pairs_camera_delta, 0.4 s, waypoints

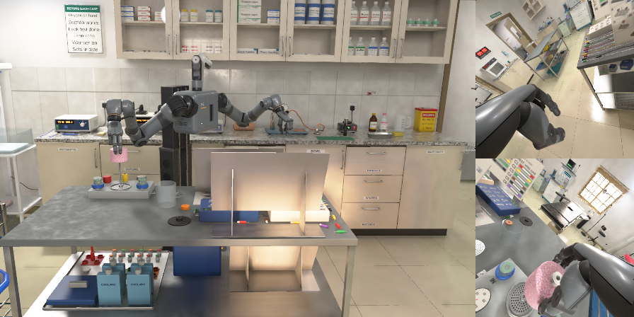R -576 -45 1917, -1 97 25, 22 25 -94, 72, tips 17 2 124, 28 91 125, 6 91 124, -14 43 56. L 297 -164 2510, -1 97 24, -72 -17 67, 12, tips 17 -27 123, 25 -66 125, 6 -44 75, -13 -40 67. Base. Camera 656, 2 -97 -24

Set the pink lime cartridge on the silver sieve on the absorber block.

R: position x=+0 y=+31 z=+8 grip=-15 thumb thumb_x=+3 thumb_y=+19 thumb_z=+0 index index_x=-1 index_y=-10 index_z=+1 middle middle_x=+0 middle_y=-8 middle_z=-1 ring ring_x=+0 ring_y=+0 ring_z=+0 | L: position x=+0 y=+0 z=+0 grip=+1 thumb thumb_x=+0 thumb_y=+0 thumb_z=+0 index index_x=+0 index_y=+0 index_z=+0 middle middle_x=+0 middle_y=+0 middle_z=+0 ring ring_x=+0 ring_y=+0 ring_z=-1 | base forward=+0 left=+0 turn_left=+0.0
